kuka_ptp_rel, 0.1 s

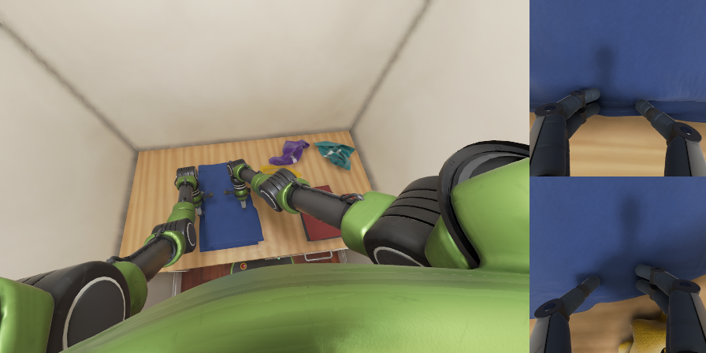R joints -29 34 21 20 -90 26, 451 26 840, 0 0 -100, 100 -6 0, 50, tips 0 -34 145, 12 33 146, -12 33 147. L joints 2 18 50 -4 -107 -5, 462 244 841, 0 0 -100, -100 5 0, 49, tips 0 34 145, 12 -33 146, -12 -33 147. Torso joints 837. Base. Head -12 64. Camera 95 -12 1822, 43 -9 -90, -21 -98 0

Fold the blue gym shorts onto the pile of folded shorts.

R: PTP_REL {A1 0.01, A2 0.15, A3 -0.30, A4 0.00, A5 0.12, A6 -0.05}
R: GRIP(50.0)
L: PTP_REL {A1 0.01, A2 0.07, A3 -0.12, A4 0.00, A5 0.03, A6 -0.01}
L: GRIP(50.6)
L: SET_thumb({thumb_x 0.0, thumb_y -0.3, thumb_z 0.9})
